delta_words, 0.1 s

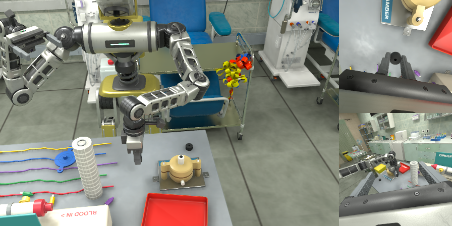R -423 468 956, 77 13 -63, -63 -1 -78, 110. L -120 780 767, 0 100 0, 2 0 -100, 26. Camera 867, -1 61 79, 100 2 0

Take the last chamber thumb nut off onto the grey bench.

R right 0 tipaway 0 L left 8 down 45 away 2 cw 14 close 26
